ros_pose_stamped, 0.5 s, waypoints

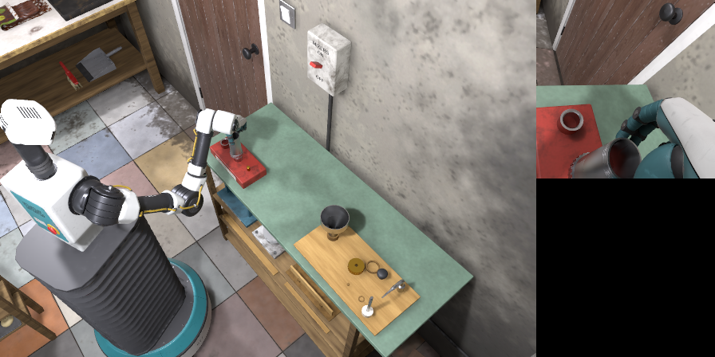R 574 -256 181, 0 0 -100, 93 37 0, 38, tips 15 20 125, 24 74 125, 6 73 125, -10 43 56, -22 41 51. Base. Camera -329 -1024 1496, 48 34 -81, 49 -87 -7
pose: {position: {x: 0.5743, y: -0.2563, z: 0.1813}, orientation: {x: -0.561, y: -0.828, z: -0.001, w: 0.002}}
gripper: {position: 0.0383}
thumb: {thumb_x: 0.0152, thumb_y: 0.0203, thumb_z: 0.1245}
index: {index_x: 0.0243, index_y: 0.0737, index_z: 0.1252}
middle: {middle_x: 0.0064, middle_y: 0.0733, middle_z: 0.1252}
ring: {ring_x: -0.0100, ring_y: 0.0431, ring_z: 0.0560}
little: {little_x: -0.0217, little_y: 0.0415, little_z: 0.0512}
base: {forward: 0.0000, left: 0.0000, turn_left: 0.000}

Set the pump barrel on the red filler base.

pose: {position: {x: 0.5745, y: -0.2579, z: 0.1713}, orientation: {x: -0.561, y: -0.828, z: 0.006, w: -0.001}}
gripper: {position: 0.0233}
thumb: {thumb_x: 0.0170, thumb_y: 0.0424, thumb_z: 0.1194}
index: {index_x: 0.0228, index_y: 0.0624, index_z: 0.1228}
middle: {middle_x: 0.0061, middle_y: 0.0629, middle_z: 0.1228}
ring: {ring_x: -0.0102, ring_y: 0.0434, ring_z: 0.0557}
little: {little_x: -0.0210, little_y: 0.0406, little_z: 0.0520}
